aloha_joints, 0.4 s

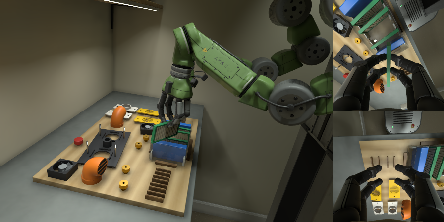R joints 0 -41 84 67 124 143 35, 410 -197 138, 0 0 -100, 3 100 0, 29, tips 18 -22 146, 18 23 147, -18 23 147, -18 -23 146. L joints -19 -36 83 69 58 -147 42, 421 89 170, 7 1 -100, -81 58 -6, 5, tips 18 10 147, 18 -10 147, -18 -10 146, -18 11 146. Torso joints 806. Base. Camera 352 730 473, 12 -91 -39, -98 -17 10
[-0.331, -0.622, 1.445, 1.208, 1.008, -2.573, 0.736, 0.04, 0.018, 0.010, 0.147, 0.018, -0.010, 0.147, -0.018, -0.010, 0.146, -0.018, 0.011, 0.146, -0.002, -0.717, 1.470, 1.173, 2.158, 2.501, 0.615, 0.23, 0.018, -0.022, 0.146, 0.018, 0.023, 0.147, -0.018, 0.023, 0.147, -0.018, -0.023, 0.146, 0.806, 0.000, 0.000, 0.000]

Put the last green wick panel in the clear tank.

[-0.509, -0.560, 1.348, 1.262, 1.000, -2.583, 0.199, 0.00, 0.018, -0.002, 0.141, 0.018, 0.006, 0.139, -0.018, 0.006, 0.139, -0.018, -0.006, 0.139, -0.002, -0.714, 1.461, 1.176, 2.163, 2.495, 0.620, 0.23, 0.018, -0.022, 0.146, 0.018, 0.023, 0.147, -0.018, 0.022, 0.147, -0.018, -0.022, 0.146, 0.808, 0.000, 0.000, 0.000]
